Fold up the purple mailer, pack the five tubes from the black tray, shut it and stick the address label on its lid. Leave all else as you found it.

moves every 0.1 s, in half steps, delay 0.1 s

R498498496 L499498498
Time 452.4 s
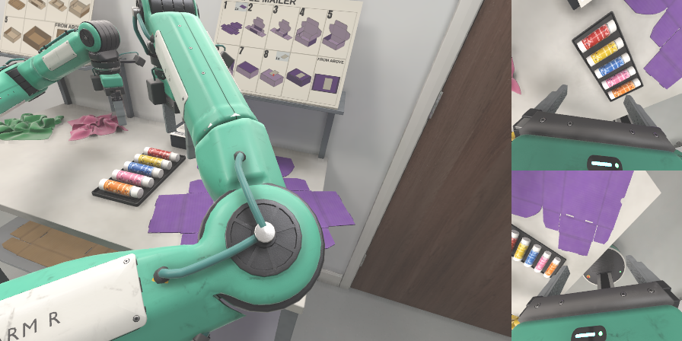C534 R470558363500600500554500416110e504543287 L404578435499600499554500416110e323563458

B500497503
B500490509
B501481518
R503498494 B502472527
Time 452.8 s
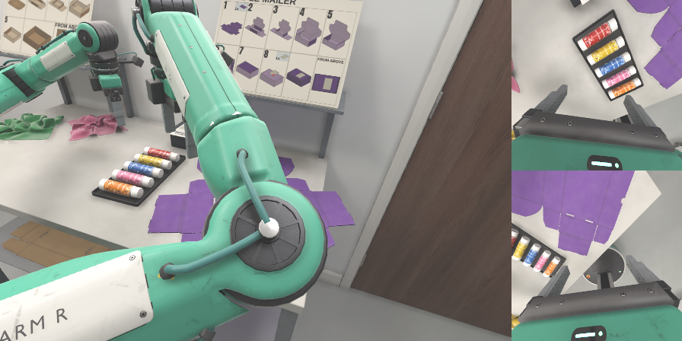C534 R470558363500600499556499417110e507543288 L402579434499600499556500417110e322563453

B502463536
B503454543
B504447550
B504442556
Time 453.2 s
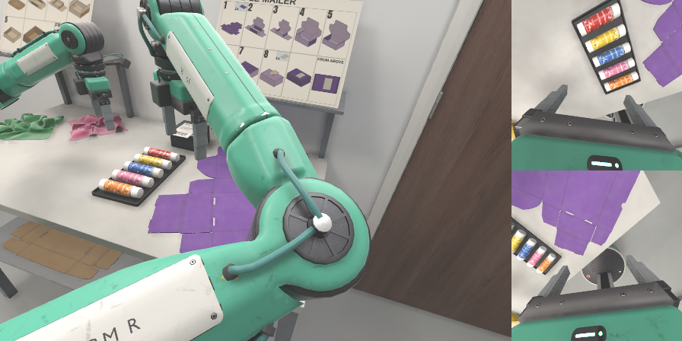C534 R473558360500600499566499425110e518543291 L397578422500600499566500425110e314563432

R501500497 B505438560
B506434563
L501498497 B506432565
B506431566
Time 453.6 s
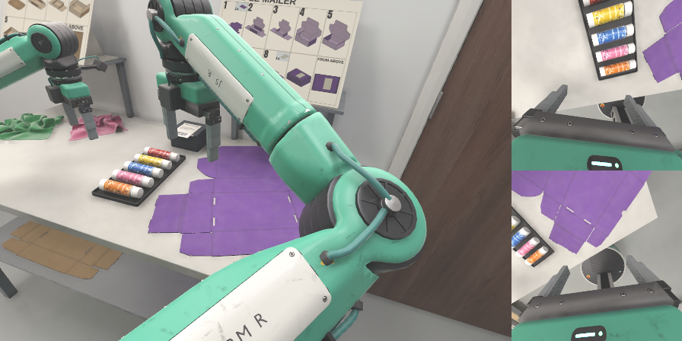C534 R477558358500600499579499439110e535543299 L391578405500600499579500439110e308563398

B506432565
B505434563
B505438560
B505442555
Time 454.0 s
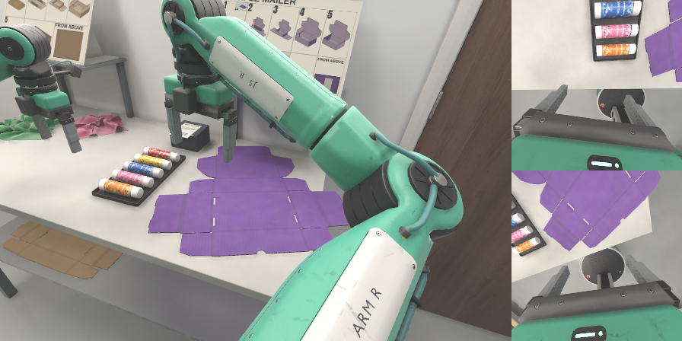C534 R482558357500600500589499455110e550543310 L389578386500600499589500455110e308563364

B504448549
B503456542
B502464535
B501473526
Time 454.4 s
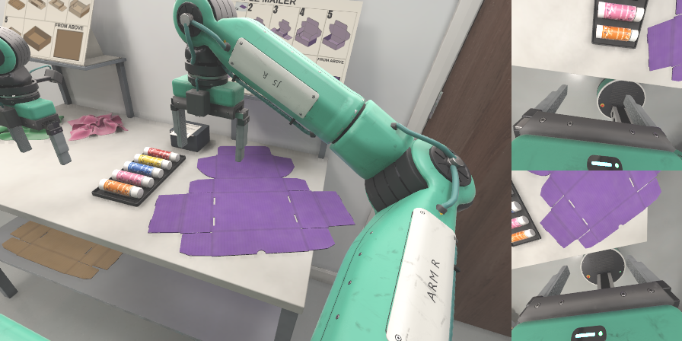C534 R486558356500600500594500467110e559543318 L389578373500600499594500467110e312563341

B501482517
B500492508
hold
hold
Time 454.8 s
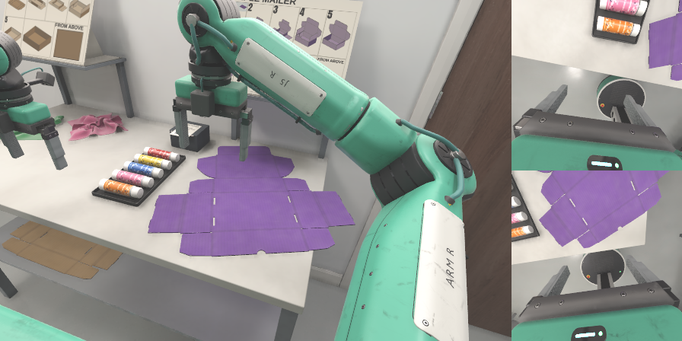C534 R486558356500600500595500470110e561543321 L389578370500600499595500470110e313563335

hold
hold
R513504502494514519460e535492477 L511500499500498500460
R522508507489532540460e569486452 L518504500500496500460e510494510
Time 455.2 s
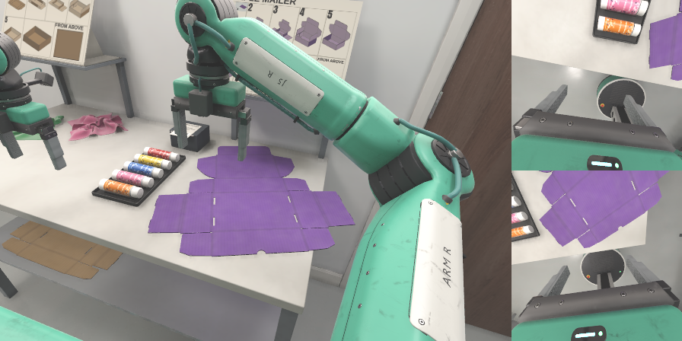C534 R486559357495600498594504466102e563542319 L390579370500600499596500471096e313563335

R533508512483548557460e592506435 L526506502500494500460e512488514
R536510517479558570460e596554433 L531506504500492500460e513486516
R539510522474566575460e588600435 L532508505500492500460e513486520
R542508523470568575460 L530510505501492502460e518494522
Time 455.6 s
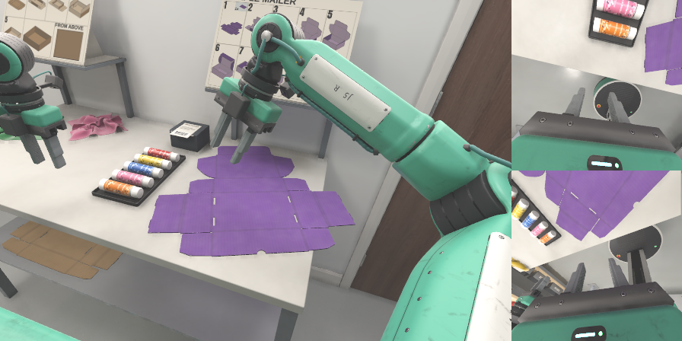C534 R493561360448586496562534430027e583552305 L396581371500600499597500476027e316560339

R543504525466566572473 L530508505502492499473e520496521
R545502526463566572500 L529508503502492499500e517494518
R548504526462566568500 L529508503500492500500e517490518
R552504529459564567500 L530508505500492500500e520492521
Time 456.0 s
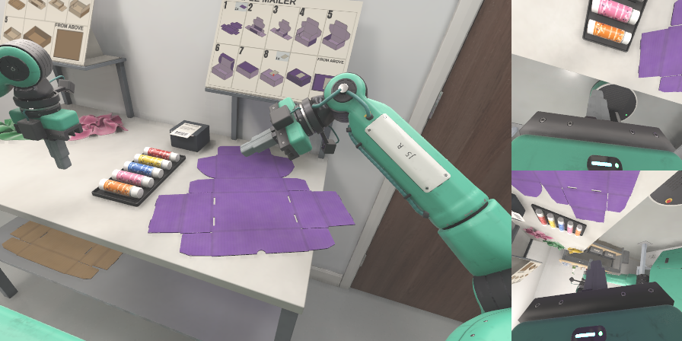C534 R503562366414549514501529404000e596571287 L402583372500600499598500482000e320558342

R554506530458562566500 L530510505500492500500e520496521
R555506532457562564500 L530510505502492499500
R557508531456560562500 L530508505502492499500
R560510531455558560500 L530508505500492500500
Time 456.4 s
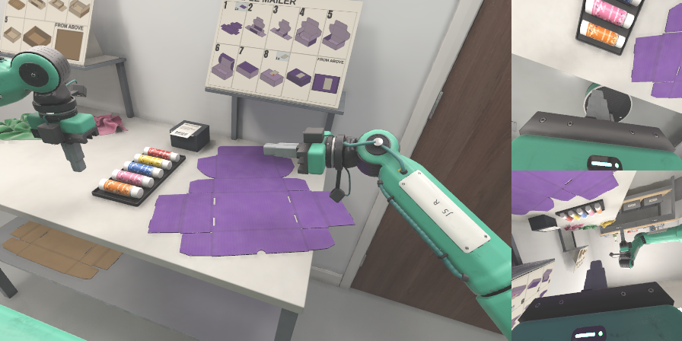C534 R515564373412515546452486413000e603581269 L408585374500600500599500488000e324558347

R563512532454556558500 L528510506500492500500
R562512531457552555500 L528510506500492500500
R553512524461546546500e518452466 L524508503500494500500
R543512520467538536500e516426480 L522506502502496499500
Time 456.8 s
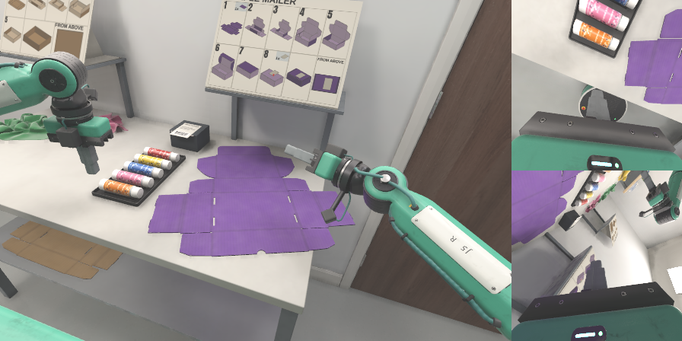C534 R528567380433503574440440448000e607576258 L415588375499600499600501493000e329558351

R539510518471534531500 L517506502502494499500
R538510516473532530500 L517504502500494500500
R539510513474530528500 L517504502500496500500
R539512513475528525500e496422505 L515506503500496500500
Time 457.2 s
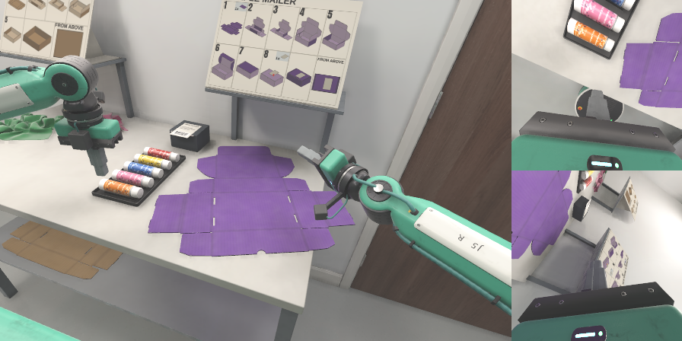C534 R537570384451506587448418476000e609557256 L419589376499600500600501497000e332559353

R542516516472532528500e490432512 L517506502500494500500
R554522521462542536500e486420516 L524506503500494500500
R564524522457550539500e478406523 L528508506502492499500
R565526520457552539500e472410528 L528510506502492499500
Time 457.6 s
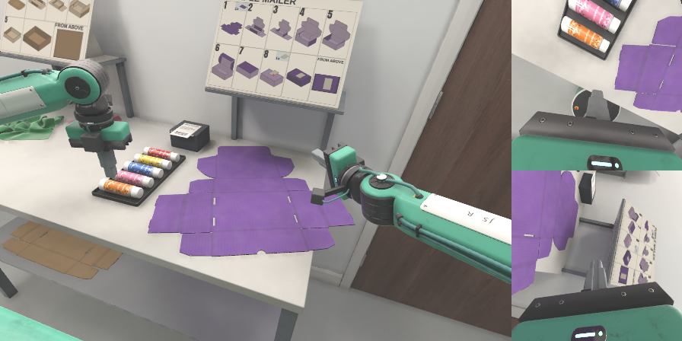C534 R548574388475519595470405512000e606540258 L424591377499600500600501502000e336559356

R565526520457552539500e475434529 L527512504500492500500
R564526518456554537500e479462534 L526514506500494500500
R563528516456554537500e484486538 L524516507502494499500
R559528514456556537500e485498544 L522520504502494499500
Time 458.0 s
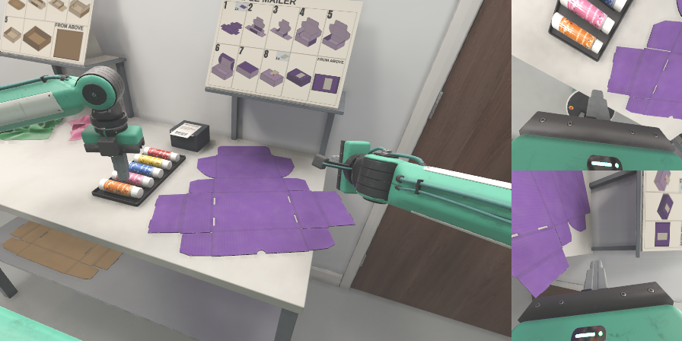C534 R565581392506550587515414548000e602531264 L430595379499600500600500508000e341561359

R558528512454558536500e476488553 L518522504500496500500
R556530511453560534500 L514524506499496498500
R555526509452562537500 L512528505
R553526506450566538500 L507528505
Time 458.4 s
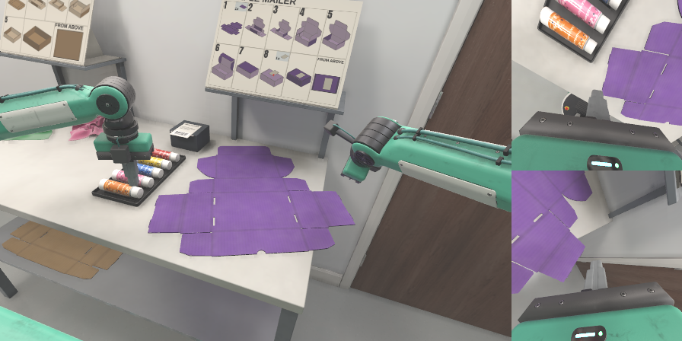C534 R576587395521577561554439558000e596528275 L433600380500600500599500510000e344563361

R552526504448570539500 L505528504
R547526502448574543500e445512600 L505528504
R539522502449574545500e439524598 L505528504
R530514502456566541500 L505528504
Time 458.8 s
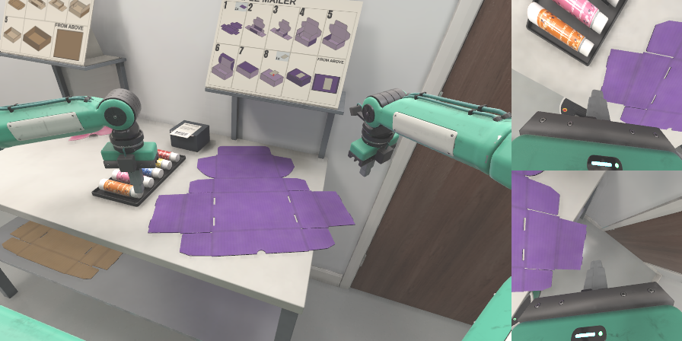C534 R587593396513598516593483532000e586530294 L434606382500600500599500510000e345566361

R515528503470550532500 L504530503
R498570508485526515500 L504528503
R486600512495508503500 L504526503
R482594514e484548529 L502522504e507504505
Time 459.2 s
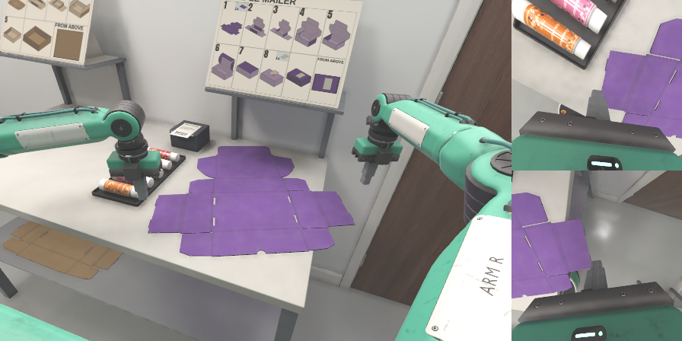C534 R587609398499600499599501511000e579541306 L435614383500600500599500510000e345569361

R487566509e486534521 L502516504
R492530502502500499500e490516512
Re495508507
hold
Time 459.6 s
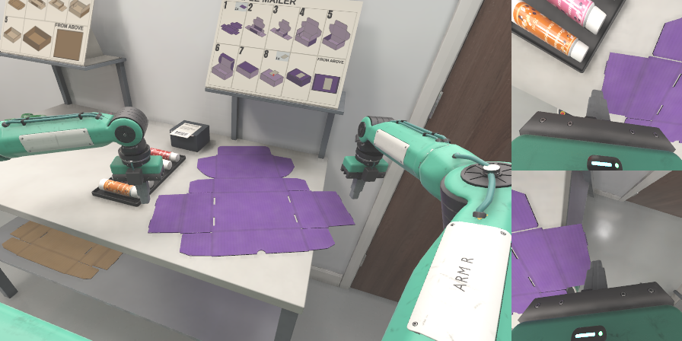C534 R586616399500600500599500511000e578545308 L436615383500600500599500510000e345569361

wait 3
R499496498
L498498496
R498496496
hold
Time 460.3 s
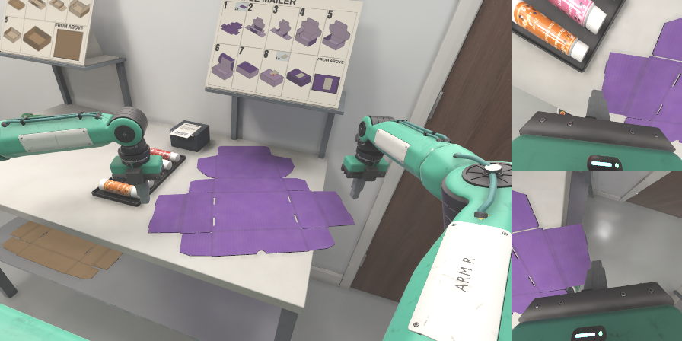C534 R586616399500600500599500511000e578545308 L435615383500600500599500510000e345569361

hold
R502510499 L499510498
R500524500 L500524500
R498536501 L498538501
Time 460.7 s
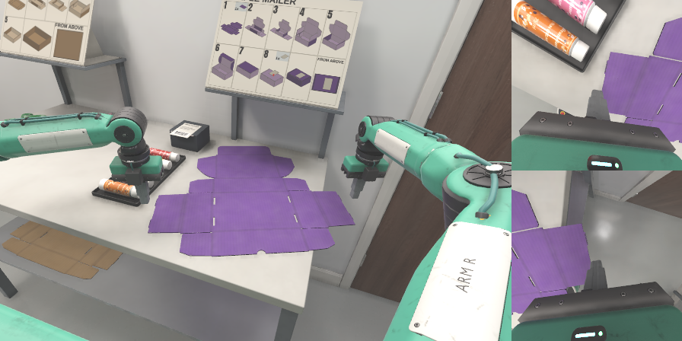C534 R586617399500600500599500511000e578546308 L435617383500600500599500510000e345570361

R498542501 L496542502
R500538500 L496538500
R500528500 L497530499
R500514500 L499516498
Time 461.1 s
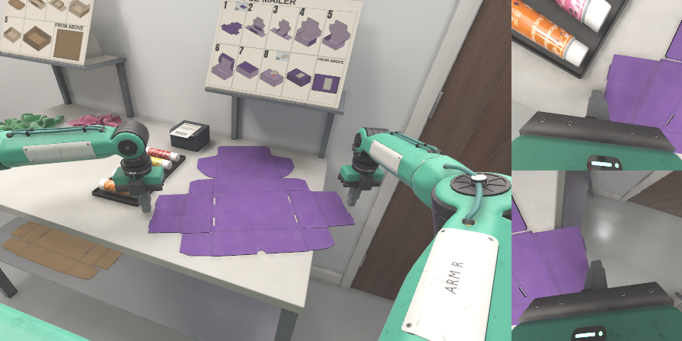C534 R586626400500600500599500511000e578551309 L435626384500600500599500510000e344574360

hold
L499502498
hold
R498500496
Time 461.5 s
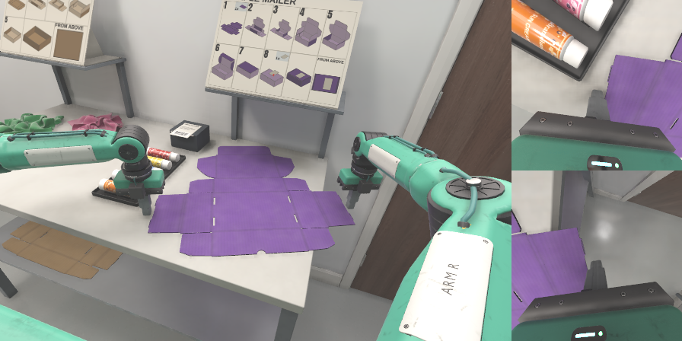C534 R586627400500600500599500511000e578551310 L435627384500600500599500510000e344574360

R494502497 L504500500
R492504498 L511500499
R489502497 L513500500
R486500496 L513500500
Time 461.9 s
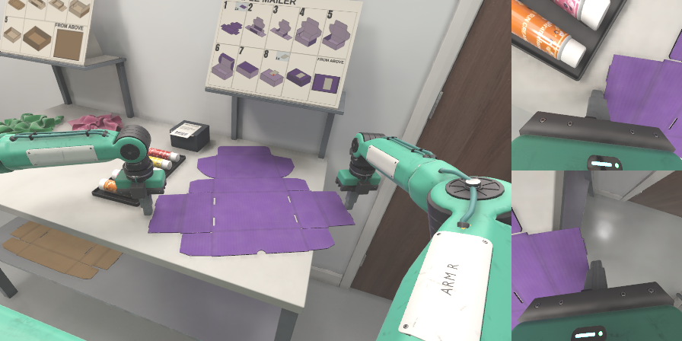C534 R584628400500600500599500511000e578552309 L436627384500600500599500510000e346574361

R486498496 L515500499
R487498498e492498506 L513500500
R486498499e490496507 L513500500
L513500500
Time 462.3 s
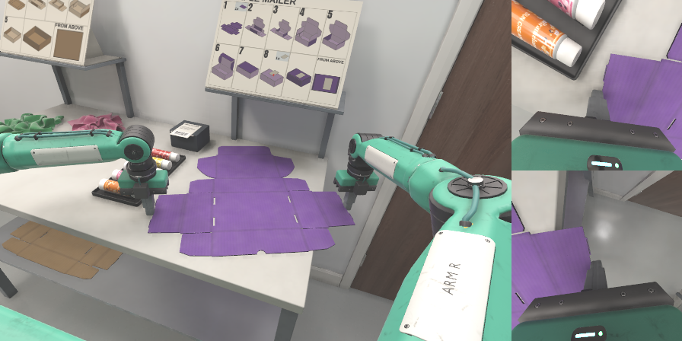C534 R583628400501600500599499510000e578550309 L437627384498600500599502510000e347574362

hold
hold
R488482499 L511500499
R488464499500498504500 L509500500
R483452498499498512500
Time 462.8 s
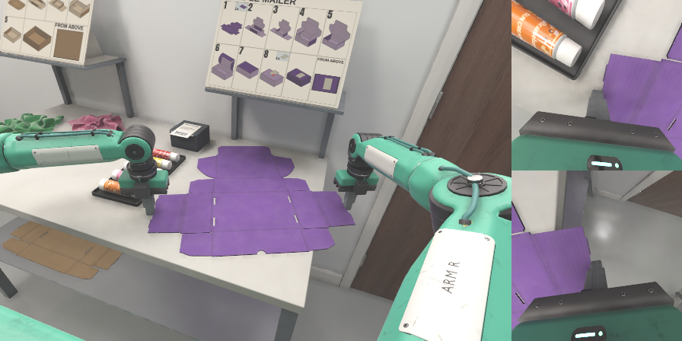C534 R583626400501600500599499510000e578549309 L437627384498600500599502510000e348574362

R475450495498500517500
R465454494498500522500
R456458494497498524500
R444468493496498527500e494502506
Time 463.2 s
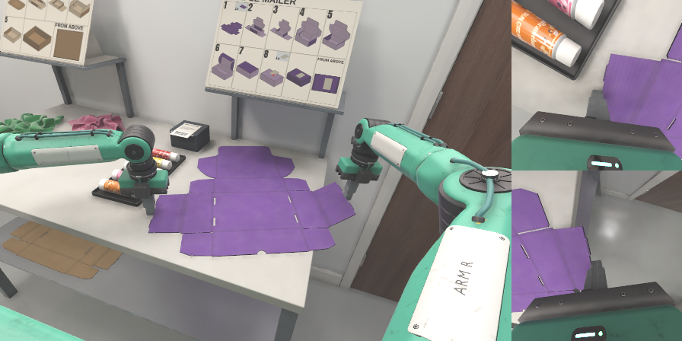C534 R579615399489599499599511510000e579547308 L437627384499600500599501510000e348575362

R434482492496500527500e495502503
R432498491497500524500 L506500499
R435508489497500524500
R438518490498500522500
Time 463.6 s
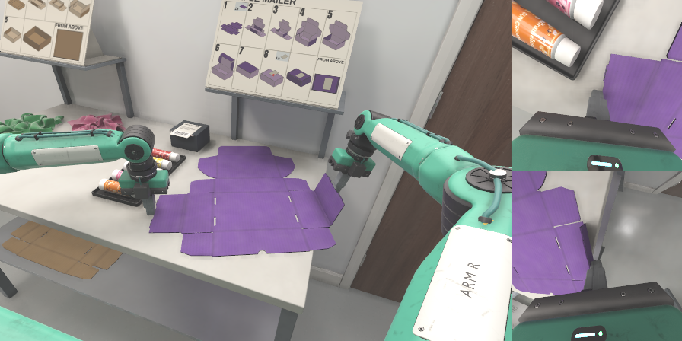C534 R566612398472596497595528510000e579548307 L437627384499600500599501510000e348575362

R442526490499500514500
R448536492498498510500
R458540493
R470540495e491516509
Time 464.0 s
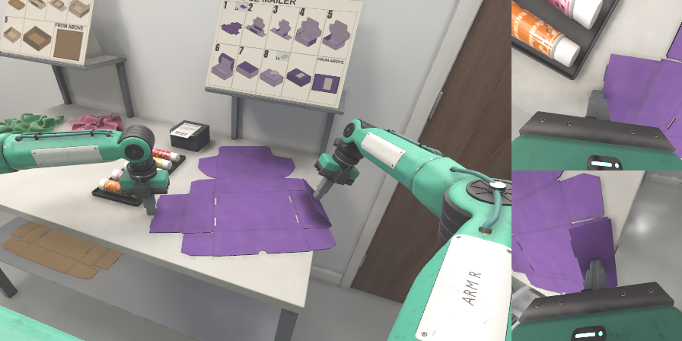C534 R554619397463593496592538510000e580553308 L438627384500600500599500510000e347575362

R479538495
R489532497 L506500499
R495526496500500500500 L509498500
R496522497 L511488499
